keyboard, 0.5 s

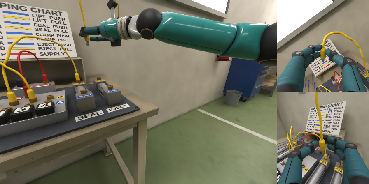R -180 -58 444, -90 5 44, 44 0 90, 22, tips 0 -20 146, 12 19 147, -12 20 147. L -280 -391 354, -38 11 92, 78 57 26, 8, tips 0 14 145, 12 -11 146, -12 -12 146. Base. Head -25 20. Camera 195, 0 34 94, 100 0 0

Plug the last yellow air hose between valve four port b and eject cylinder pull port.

R> x22 thumb 0 6 0 index 0 -9 0 middle 0 -6 0 L> x8
